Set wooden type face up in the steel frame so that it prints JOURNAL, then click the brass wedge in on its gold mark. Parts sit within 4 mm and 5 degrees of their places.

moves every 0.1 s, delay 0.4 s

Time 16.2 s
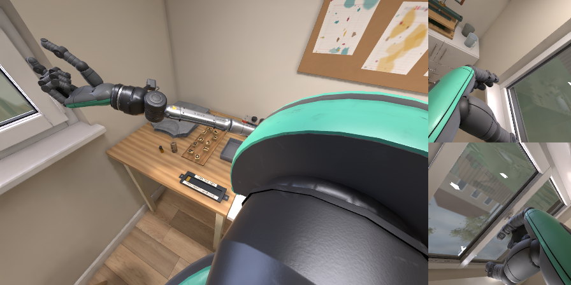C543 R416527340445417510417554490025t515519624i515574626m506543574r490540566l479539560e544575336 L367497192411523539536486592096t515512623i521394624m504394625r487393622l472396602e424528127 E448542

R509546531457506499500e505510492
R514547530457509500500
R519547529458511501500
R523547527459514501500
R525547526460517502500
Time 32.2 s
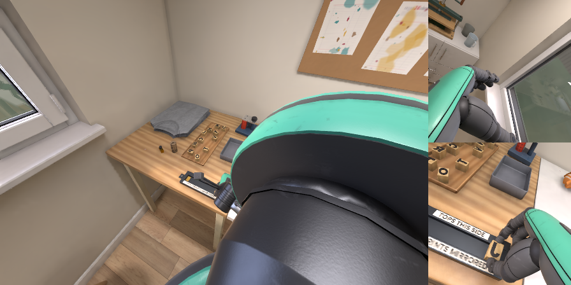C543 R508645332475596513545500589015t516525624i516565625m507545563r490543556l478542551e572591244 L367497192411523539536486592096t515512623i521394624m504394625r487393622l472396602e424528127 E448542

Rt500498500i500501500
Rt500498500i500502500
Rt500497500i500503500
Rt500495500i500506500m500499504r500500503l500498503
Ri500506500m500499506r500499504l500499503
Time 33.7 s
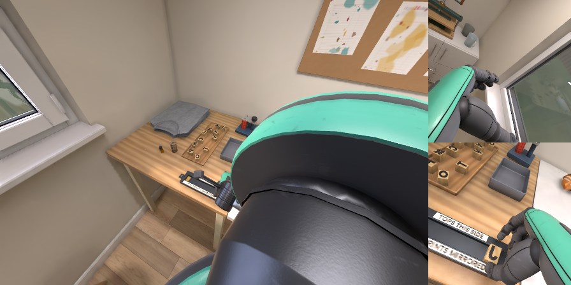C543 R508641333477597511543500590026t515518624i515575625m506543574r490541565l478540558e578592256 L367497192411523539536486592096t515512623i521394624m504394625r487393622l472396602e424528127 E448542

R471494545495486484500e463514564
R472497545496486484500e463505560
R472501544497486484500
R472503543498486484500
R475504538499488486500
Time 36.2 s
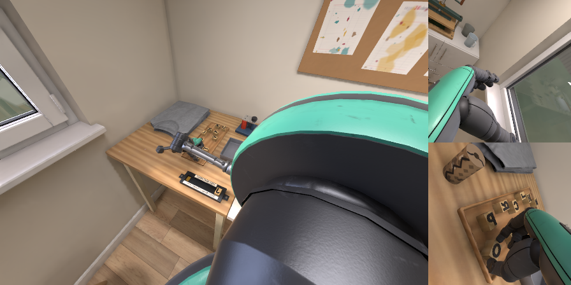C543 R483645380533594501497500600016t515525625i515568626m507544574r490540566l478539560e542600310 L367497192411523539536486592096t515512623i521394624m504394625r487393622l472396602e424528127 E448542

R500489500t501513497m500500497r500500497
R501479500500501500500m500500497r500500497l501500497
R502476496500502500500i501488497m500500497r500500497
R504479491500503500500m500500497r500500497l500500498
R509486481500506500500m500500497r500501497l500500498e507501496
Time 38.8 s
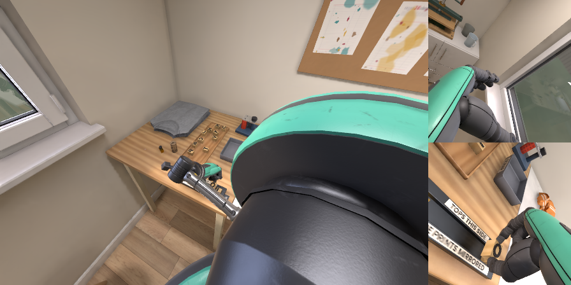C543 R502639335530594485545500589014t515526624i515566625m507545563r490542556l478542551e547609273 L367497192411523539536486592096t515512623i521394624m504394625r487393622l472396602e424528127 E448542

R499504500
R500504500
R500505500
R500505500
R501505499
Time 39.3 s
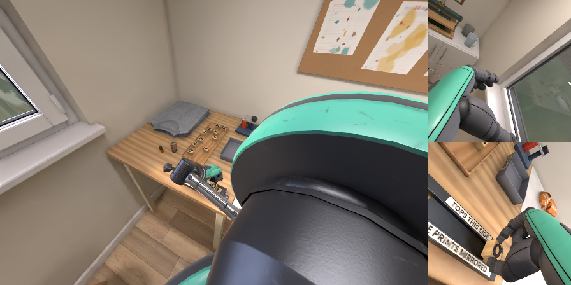C543 R503642335530594485545500589014t515526624i515566625m507545563r490542556l478542551e547609272 L367497192411523539536486592096t515512623i521394624m504394625r487393622l472396602e424528127 E448542

R502505499
R502504499
R501503499t500508498i501491498
R501501500t500502500i500497500
Rt500499500i500501500
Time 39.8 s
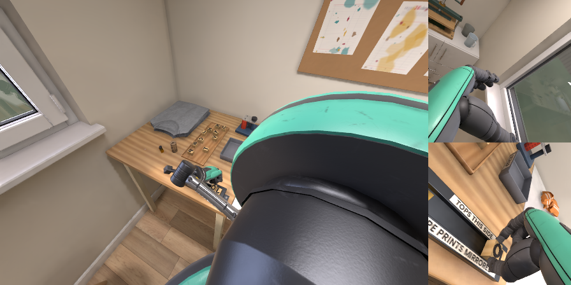C543 R503644335530594485545500589014t515526624i515566625m507545563r490542556l478542551e547609271 L367497192411523539536486592096t515512623i521394624m504394625r487393622l472396602e424528127 E448542

R500499500t500499500i500501500
Rt500499500i500502500
Rt500498500i500502500
Rt500494500i500507500m500499502r500499502l500500501
Rt500495500m500499506r500499504l501498503
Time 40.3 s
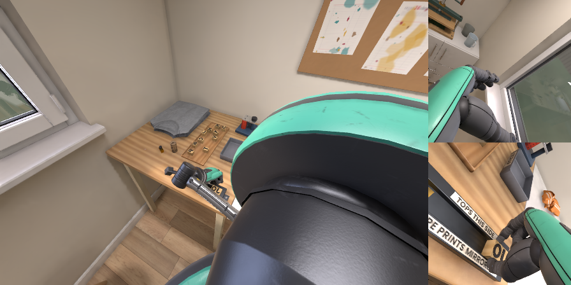C543 R503645335530594485545500589017t515524624i515567626m507545563r490542556l478542551e548609271 L367497192411523539536486592096t515512623i521394624m504394625r487393622l472396602e424528127 E448542

Rm500498507l500499503
Rm500499507r500499506l501498505
R500495500m499500505l500500503
R500489501m499501504r500499505l500500503
R501484506501500501500r500500502l501500502
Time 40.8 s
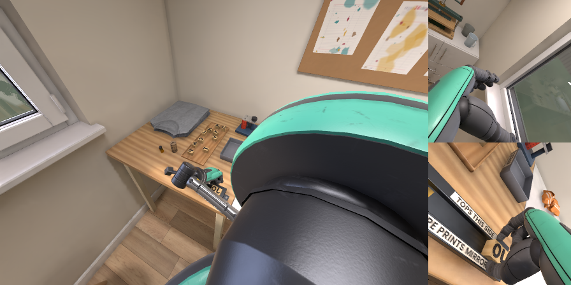C543 R503645335530594485545500589025t515519624i515575626m507543567r490541559l478540553e548609271 L367497192411523539536486592096t515512623i521394624m504394625r487393622l472396602e424528127 E448542

R503481513501500502500r500500502l501500502
R505481525502499504500
R507484536503498506500l500500501
R510489547505497509500l500499501e507498520
R511493556506497511500e511496526
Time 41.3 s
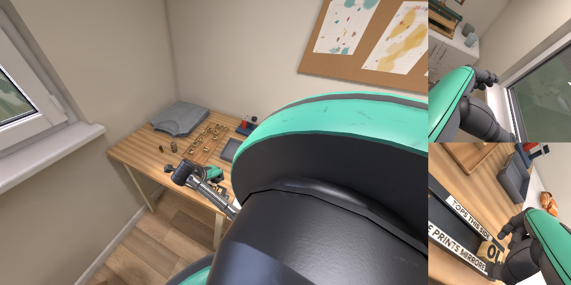C543 R504640337529595486545500589026t515519624i515576626m506543574r490540565l478540558e547609273 L367497192411523539536486592096t515512623i521394624m504394625r487393622l472396602e424528127 E448542

R512496561506497511500e508495526
R513498562506497512500e504495523
R513500561506497512500
R513501561506497512500
R512500561506497512500
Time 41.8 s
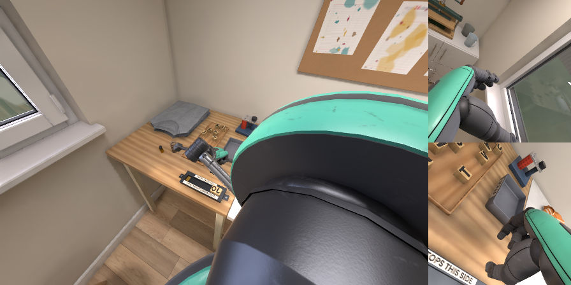C543 R507634360515599493541500591026t515519624i515576626m506543574r490540566l478539560e550607284 L367497192411523539536486592096t515512623i521394624m504394625r487393622l472396602e424528127 E448542

R512500561506497512500
R512502561505497512500
R512503562505497513500
R512504562505497513500
R511506561505497512500
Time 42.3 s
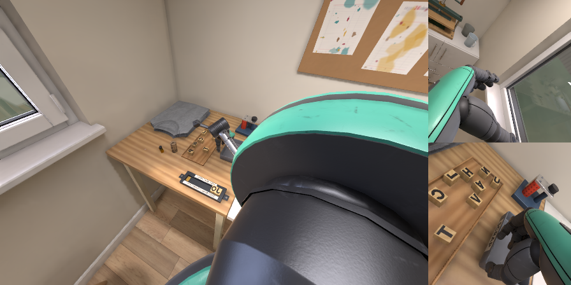C543 R513634393494600502536500593026t515519624i515576626m506543574r490540566l478539560e549604298 L367497192411523539536486592096t515512623i521394624m504394625r487393622l472396602e424528127 E448542

R509507555505497511500
R508507546505498509500
R506506533503499507500
R504505522502499504500
R502504511502499502500
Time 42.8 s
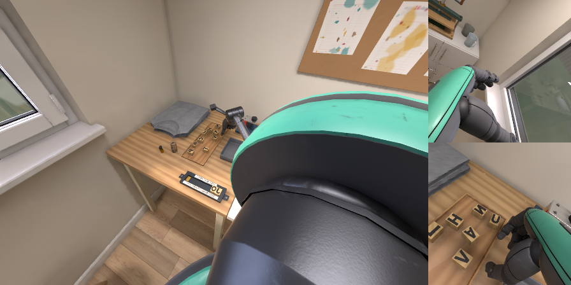C543 R518635426472596508530501595026t515519624i515576626m506543574r490540566l478539560e545595317 L367497192411523539536486592096t515512623i521394624m504394625r487393622l472396602e424528127 E448542

R501502504
hold
hold
R500505503
R500509506
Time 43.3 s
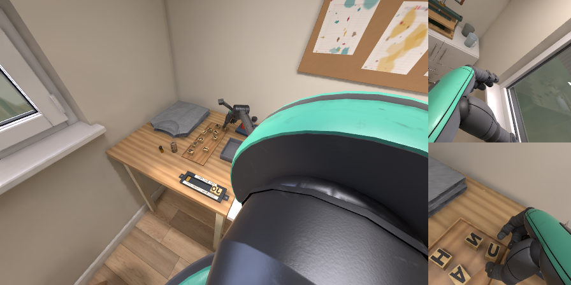C543 R520637439463592511527500596026t515519624i515576626m506543574r490540566l478539560e542588326 L367497192411523539536486592096t515512623i521394624m504394625r487393622l472396602e424528127 E448542

R500511506
R500511503t500502500i500496500
R499509501t500508500i500494500
R499508500t500504500i500494500
R500505500t500504500i500494500
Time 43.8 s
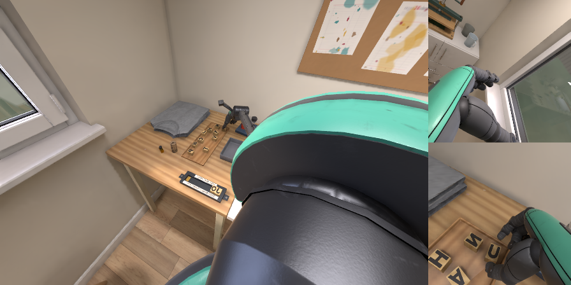C543 R520640441463592511528500596026t515519624i515576626m506543574r490540566l478539560e540586328 L367497192411523539536486592096t515512623i521394624m504394625r487393622l472396602e424528127 E448542

R500503500t500503500i500494500
hold
R500501500t500499500
Rt501504499i501493498m500500499r500500499l501500499
Rt501510498i502489497m500500497r500500497l501500497
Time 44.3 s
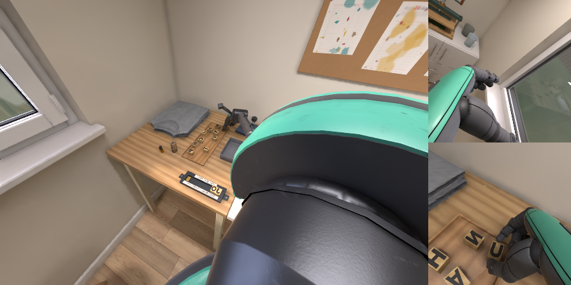C543 R520644442463592511528500596017t515524624i515569626m506543574r490540566l478539560e539584330 L367497192411523539536486592096t515512623i521394624m504394625r487393622l472396602e424528127 E448542

R500498500t501514497i502487496
R500489500i501489497m500500497r500500497l501500497
R500479499t501514497i501488497m500500497r500500497l501501497
R500476496m500500497
R500477491500501500500m500500497r500500497l500500498
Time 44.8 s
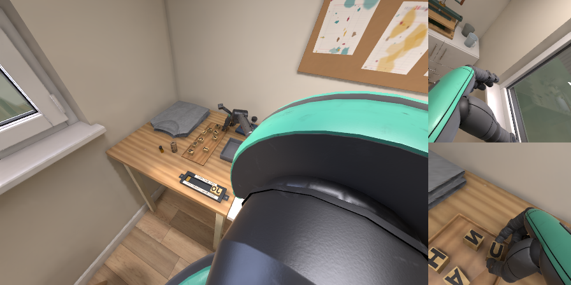C543 R520644442463592511528500596014t515525624i516565625m506544572r490540564l479539557e539584330 L367497192411523539536486592096t515512623i521394624m504394625r487393622l472396602e424528127 E448542

R498478481t501513497m500500497l500500498
R495479470500502500500i502487496m500500497r500501497l500500498
R492487458499503500500
R490495448499503501500m500501497r500501498l500501499
R490499444499502501500e512525452
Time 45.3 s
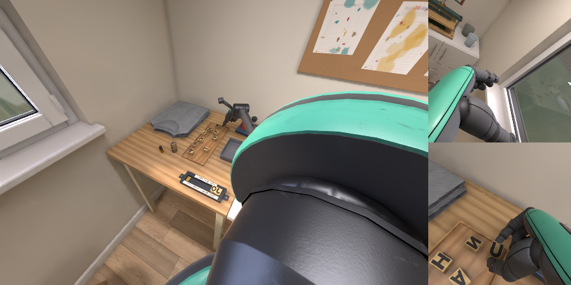C543 R520633438463592512529499596014t515526624i515566626m506544567r490540560l479540554e544590323 L367497192411523539536486592096t515512623i521394624m504394625r487393622l472396602e424528127 E448542

R489500443500502500500e510520452
R489500443500503500500r500501499l500501499e506517452
R488500443499503500500
R488500444499503500500e510508456
R487499444499502500500r499501499e525499461
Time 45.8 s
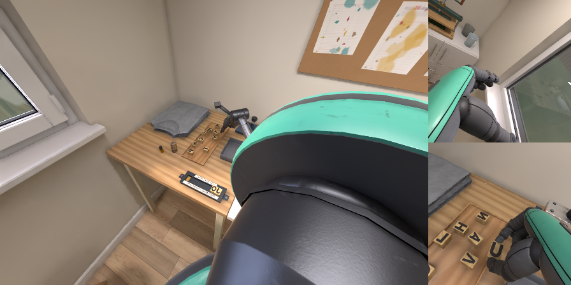C543 R514629411464592514533499594014t515526624i516565625m506545563r490541557l478541552e549603301 L367497192411523539536486592096t515512623i521394624m504394625r487393622l472396602e424528127 E448542

R487500444499502500500e536491467
R487500444500502500500e539486473
R487503444500502500500e533485473
R486506444499502501500e530484476
R485509444499502501500e529482481
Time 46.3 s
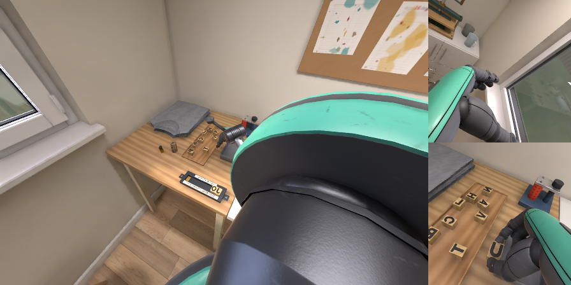C543 R508629381465592516539499592014t515526624i516565625m506545563r490542556l478542551e559605278 L367497192411524539536486592096t515512623i521394624m504394625r487393622l472396602e424528127 E448542

R486512444499502500500e525483484
R488513451499502500500e518486486
R490513460e509491485
R493512472499500500500e503495487
R495510482e504497496
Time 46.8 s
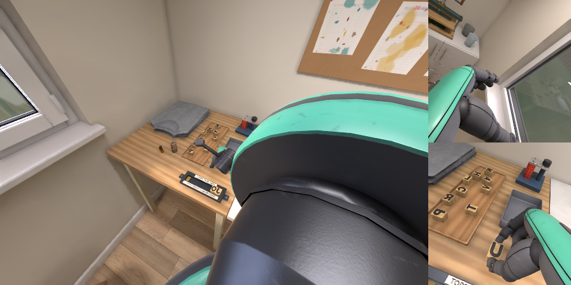C543 R502633351465592518544499590014t515526624i516565625m506545563r489542556l478542551e574597266 L367497192411524539536486592096t515512623i521394624m504394625r487393622l472396602e424528127 E448542

R497506491e504497502
R499503497e502499502
Re501499501
hold
R500500500
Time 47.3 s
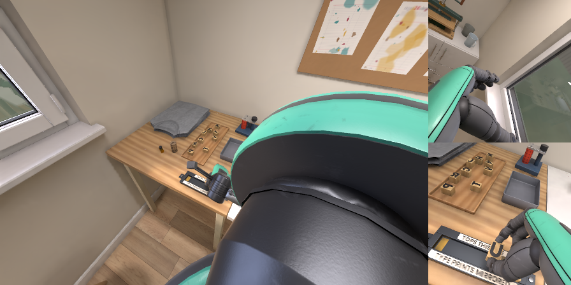C543 R498638337465592518545500589014t515526624i516565625m506545563r489542556l478542551e578594262 L367497192411524539536486592096t515512623i521394624m504394625r487393622l472396602e424528127 E448542

R500502499
R500503497
R501504497
R501505499
R500505500
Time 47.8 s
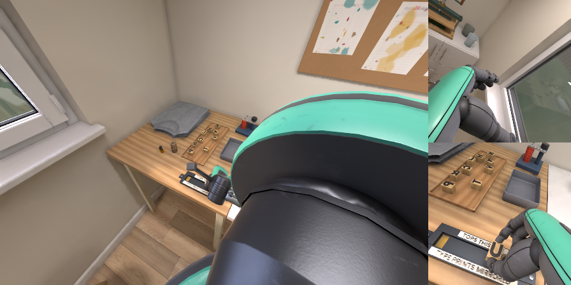C543 R498639337465592517545500589014t515526624i516565625m506545563r489542556l478542551e578594262 L367497192411523539536486592096t515512623i521394624m504394625r487393622l472396602e424528127 E448542

R500505500
R500505500
R500505500
R500504500
R500504500
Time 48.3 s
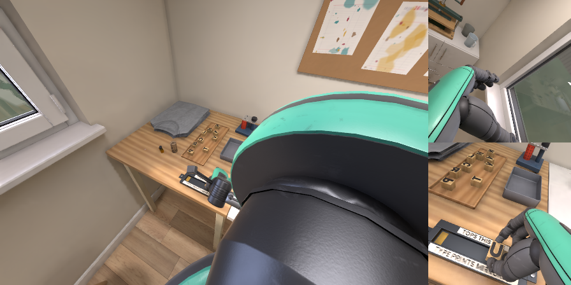C543 R499641337465592517545500589014t515526624i516565625m506545563r489542556l478542551e578594261 L367497192411523539536486592096t515512623i521394624m504394625r487393622l472396602e424528127 E448542

R500505500
R500505500
R501505500
R502504499
R502504499
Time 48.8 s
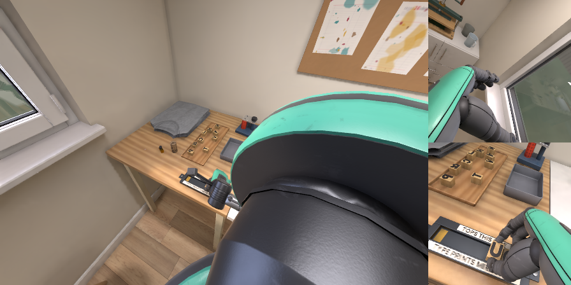C543 R498644337465592517545500589014t515526624i516565625m506545563r489542556l478542551e577594260 L367497192411523539536486592096t515512623i521394624m504394625r487393622l472396602e424528127 E448542

R501504499t501511497i501490497
Rt500505499i500496499
R501500500t500499500i501500500
Rt500498500i501500500e502500504
Rt499498500i500501500
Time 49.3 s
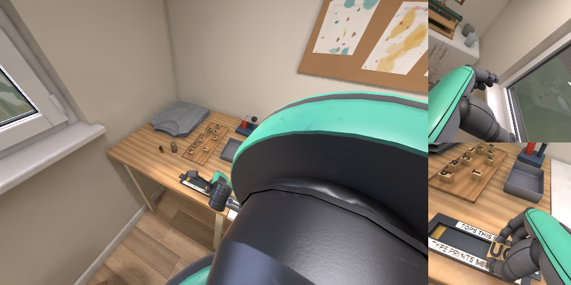C543 R499646336465592518545500589014t515526624i515566625m506545563r489542556l478542551e577594260 L367497192411523539536486592096t515512623i521394624m504394625r487393622l472396602e424528127 E448542

Rt500498500i500502500
Rt500495500i500505500m500500501r500500501
Rt500492500i500507500m500499505r501498503l500499501
Rt499493500m500500506r500498506l501498505
Rt499495500i499503500m500500506r500499504l501499504
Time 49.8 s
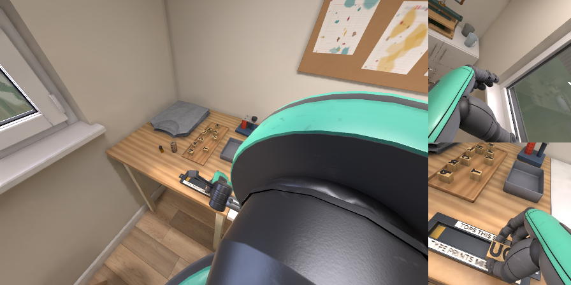C543 R499646336465592517545500589018t516524624i516568626m506545563r489542556l478542551e578593261 L367497192411523539536486592096t515512623i521394624m504394625r487393622l472396602e424528127 E448542

R500497500t499497500m500500506r500500503l500499503
R500491501r500500502l501498503
R499485504t500502500m500500503r500500502
R497481510t500503500r500500502l501500502
R494482518t500503500m500500501r500500502
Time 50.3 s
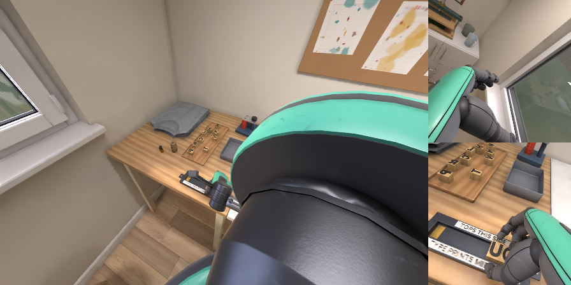C543 R499645336465592517545500589029t515516624i515575626m506544571r490541561l478540555e578593261 L367497192411523539536486592096t515512623i521394624m504394625r487393622l472396602e424528127 E448542

R491483528r500500502l500501501
R488486537r500500502l500500501e482515533
R484488546499501499500l500500501e477516540
R483491551e472515543
R482494552e472511541
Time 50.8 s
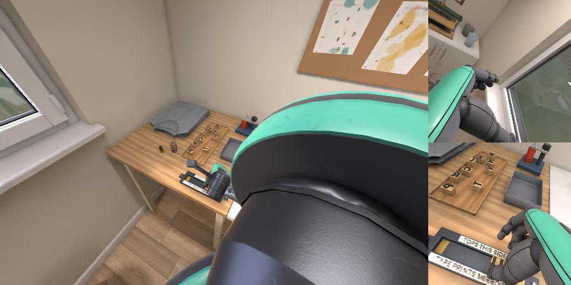C543 R497637344465592517545500590027t515518624i515575626m506544574r490540565l479539558e575596266 L367497192411523539536486592096t515512623i521394624m504394625r487393622l472396602e424528127 E448542

R483499551
R482500552500499500500
R482501552
R482503551
R483505547
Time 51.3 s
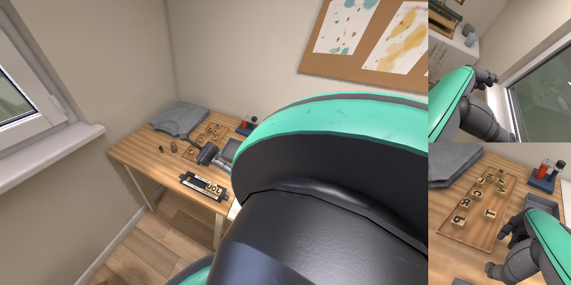C543 R488633370467593517545500589027t515518624i515575626m506544574r490541566l479539559e561603288 L367497192411524539536486592096t515512623i521394624m504394625r487393622l472396602e424528126 E448542

R485507540500500499500e476493529
R489506531
R492506521
R495505512
hold
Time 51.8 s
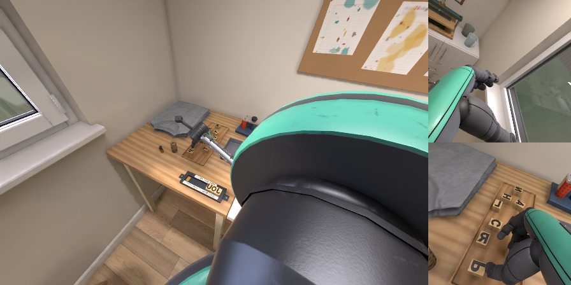C543 R480635396468593516545500589026t515518624i515575626m506544574r490541566l479539559e546602306 L367497192411523539536486592096t515512623i521394624m504394625r487393622l472396602e425528126 E448542

hold
hold
hold
R502505500t500502500i500498500
R503509501t500504500i500495500
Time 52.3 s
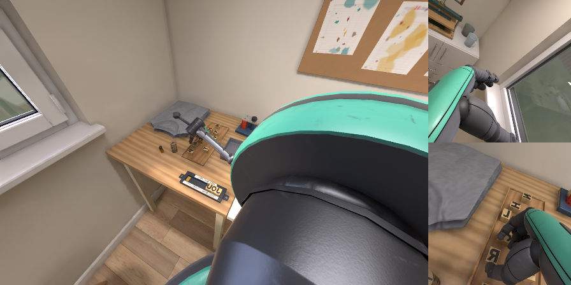C543 R477636402468593516545500589026t515518624i515575626m506544574r490541566l479539559e541600310 L367497192411523539536486592096t515512623i521394624m504394625r487393622l472396602e424528127 E448542

R502513501t500502500i500498500
R501515500t500504499i500495499r500500499
R500513500t500501500i500497500r500499500
R500509500t500503500i500495500
R500505500t500503500i500496500
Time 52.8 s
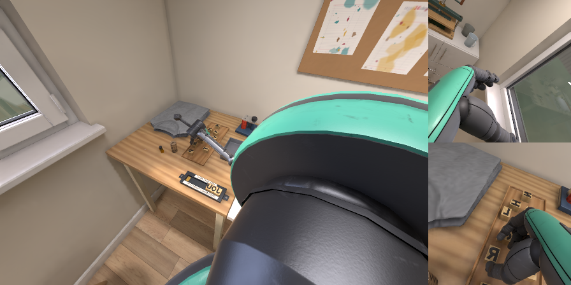C543 R478640403468593516545500589022t515521624i515572626m506544574r490541566l479539559e542601309 L367497192411523539536486592096t515512623i521394624m504394625r487393622l472396602e424528127 E448542

R500504499t500504500i500496500
Rt500503500r500501500
Rt500501500i500497499
Rt500506499i501492498m500500498r500501498l500501499
Rt501511497i502487496m500500497r500500497l501500497
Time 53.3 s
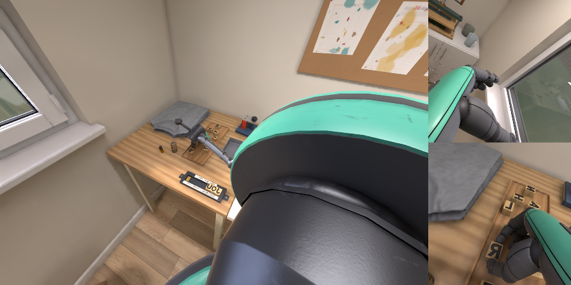C543 R478645403468593517545500589016t515524624i515568626m506544574r490540566l479539559e541601308 L367497192411523539536486592096t515512623i521394624m504394625r487393622l472396602e424528127 E448542

R500498501t501512497m500500497r500500497l501500497
R500489501t500513497i501488497m500500497r500500497l501501497
R501479500m500500497r500500497l501500498
R502477496t501512497m500500497r500500497l500500498
R503480491m500500497r500500497l500500498
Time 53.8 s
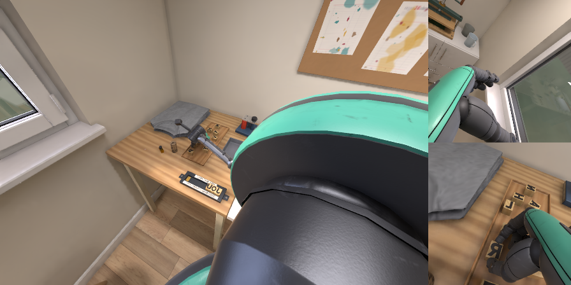C543 R478645402468593516545500589014t515525624i516565625m506544571r490540563l479539557e541601308 L367497192411523539536486592096t515512623i521394624m504394625r487393622l472396602e424528127 E448542

R505488483e513502493
R507496473m500500497r500501497l500501498e518504485
R510499461e522506476
R512499452m500500497e525506469
R513500448m500501498r499501499l500501499e526505466
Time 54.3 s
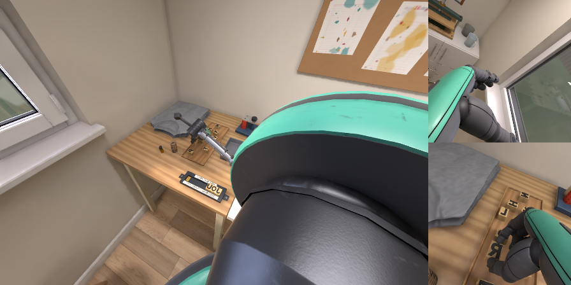C543 R479635398468593517545500589014t515526624i515566625m506544567r490540559l479540553e544601307 L367497192411523539536486592096t515512623i521394624m504394625r487393622l472396602e424528127 E448542

R513500448e526502465
R513500448e525500465
R512500448r500501499e524497464
R512503448e523494463
R512504449e523491464
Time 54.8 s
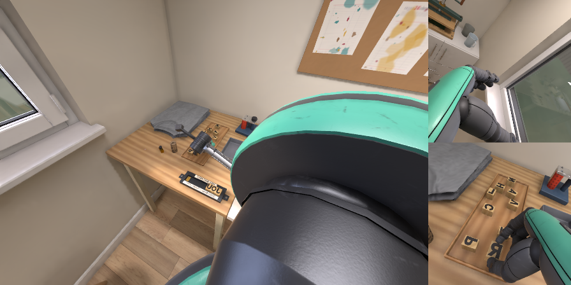C543 R485635374468593516545500589015t515526624i515566625m506545563r490542557l478541551e558604291 L367497192411523539536486592096t515512623i521394624m504394625r487393622l472396602e424528127 E448542

R511506455500500499500e520490469
R509506463e516490475
R505505475
R503505484
R502503492
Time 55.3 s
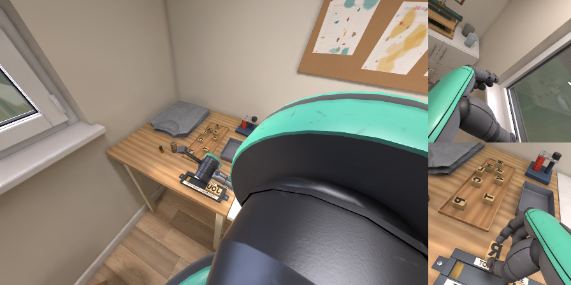C543 R492637347468593516545500589015t515526624i515566625m506545563r490542556l478541551e570600273 L367497192411523539536486592096t515512623i521394624m504394625r487393622l472396602e424528127 E448542

hold
hold
hold
R500501501
R502503501
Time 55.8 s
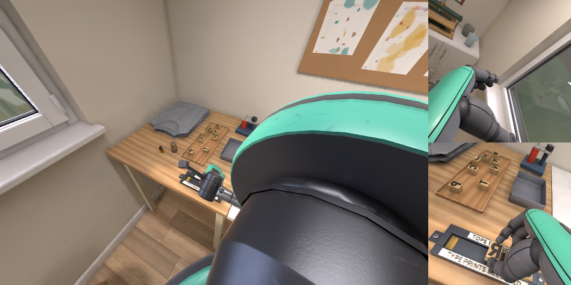C543 R493639339468593516545500589015t515526624i515566625m506545563r490542556l478541551e573598267 L367497192411523539536486592096t515512623i521394624m504394625r487393622l472396602e424528126 E448542

R502505501
R501505500
R500505500
R500505500
R500505500
R500505500
R500505500
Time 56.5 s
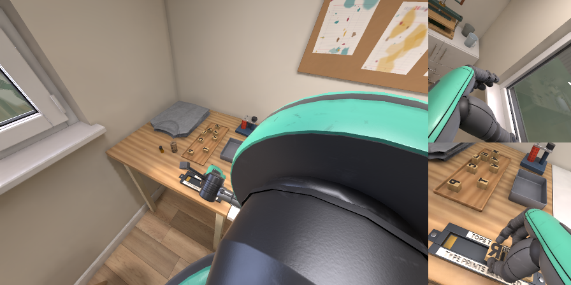C543 R494641339468593516545500589015t515526624i515566625m506545563r490542556l478541551e573598267 L367497192411523539536486592096t515512623i521394624m504394625r487393622l472396602e424528126 E448542

R500505500
R501505499
R502505499
R502504499
R501504499
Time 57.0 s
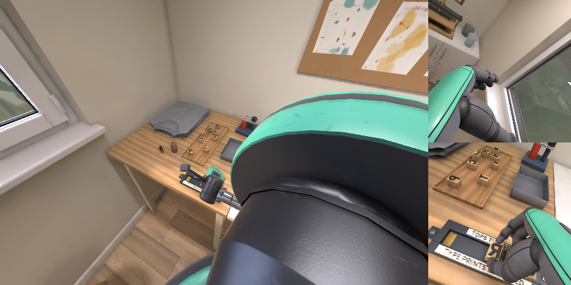C543 R494644339468593516545500589015t515526624i515566625m506545563r490542556l478541551e573598266 L367497192411523539536486592096t515512623i521394624m504394625r487393622l472396602e424528126 E448542

Rt500506499i501494499
R501501500t500499500i500499500
R501500500i500501500
Rt500498500i500501500
R500500500t500498500i500502500
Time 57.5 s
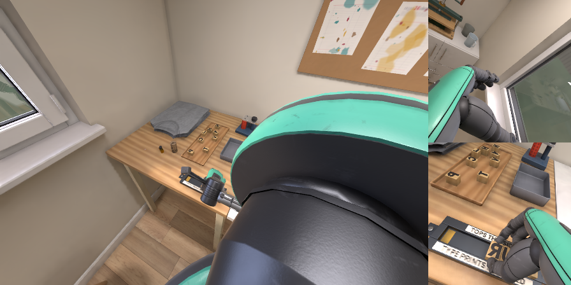C543 R494646339468593516545500589015t515526624i515566625m506545563r490542556l478541551e574597266 L367497192411523539536486592096t515512623i521394624m504394625r487393622l472396602e424528127 E448542

Rt500498500i500503500
Rt500495500i500507500m500499504r500500503l500500502
Rt500496500m500498507r500499504l500499503
Rm500498507r500497504l501498506
R500499500m500500506r500499505
R500493501m500501504r500499505l500500503
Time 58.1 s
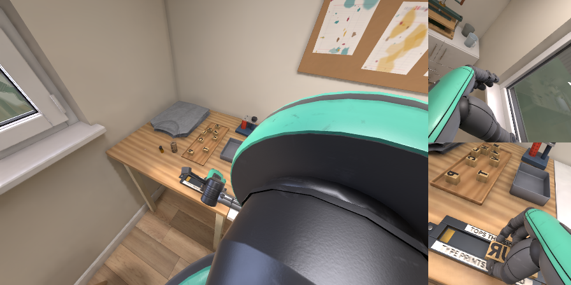C543 R495646339468593516545500589021t515521624i515571626m506544564r490542557l478541552e574597266 L367497192411523539536486592096t515512623i521394624m504394625r487393622l472396602e424528127 E448542

R501487502m500501503r500500504l500500502e502500505
R501483508499497498500l500500502e503500512
R502481516498494496500e503500520
R503482527497489493500r500500501e503498531
R504485537497485491500e504496541
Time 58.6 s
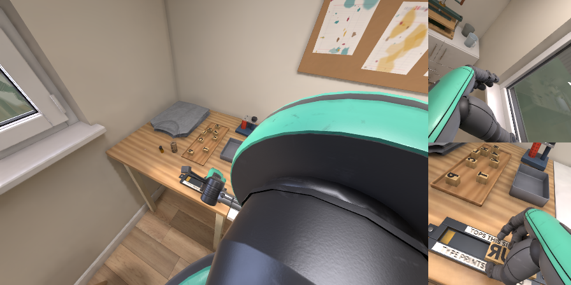C543 R495643339468593516545500589026t515518624i515575626m506543573r490540565l478540558e574597266 L367497192411523539536486592096t515512623i521394624m504394625r487393622l472396602e424528127 E448542

R505488548497481488500e504492551
R506490554497478486500e503487557
R506493557498477485500
R506497556499476485500
R505499555501476485500
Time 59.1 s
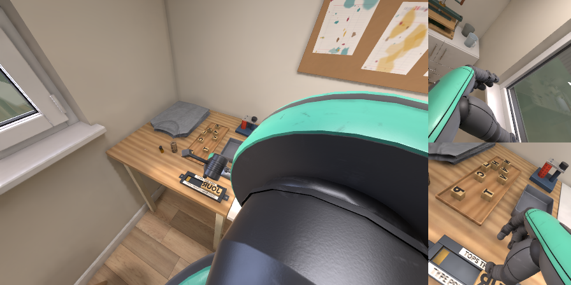C543 R497635355480598506524499597026t515518624i515575626m506544574r490540566l478540559e576596284 L367497192411523539536486592096t515512623i521394624m504394625r487393622l472396602e424528127 E448542

R506499554503476485500
R506500554504476485500
R506501553505476485500
R506502553507476486500
R506503552508476486500
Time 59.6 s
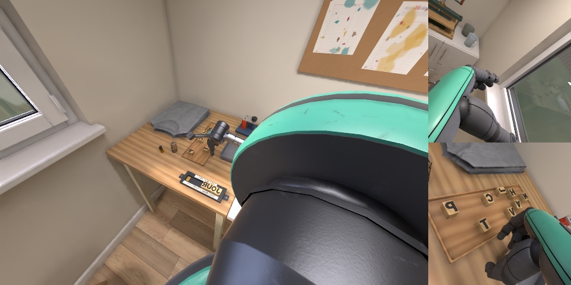C543 R501633384507600502480500598026t515518624i515575626m506544574r490540566l478540559e575584311 L367497192411523539536486592096t515512623i521394624m504394625r487393622l472396602e424528127 E448542

R506504551509476487500
R507505551511476488500
R507507551512476489500
R507509549512477490500
R506509543511479492500
